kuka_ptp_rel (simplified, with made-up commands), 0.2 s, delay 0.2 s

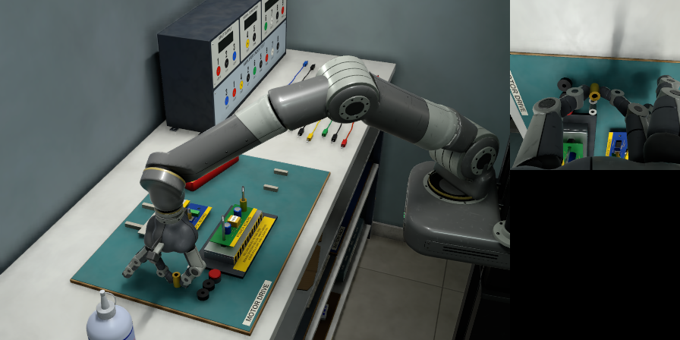R joints -42 52 -21 73 1 69 4, 647 326 59, 0 0 -100, 100 -10 0, 13, tips 0 -20 176, 30 111 168, 0 16 178, -30 106 171. Torso joints 859. Base. Camera 207 1214 992, 23 -80 -55, -96 -27 -1

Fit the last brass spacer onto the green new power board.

PTP_REL {A1 0.02, A2 -3.78, A3 -0.64, A4 0.11, A5 -2.72, A6 4.39, A7 -1.51}
GRIP(0.0)
SET_index({index_x 0.0, index_y -0.6, index_z 0.4})
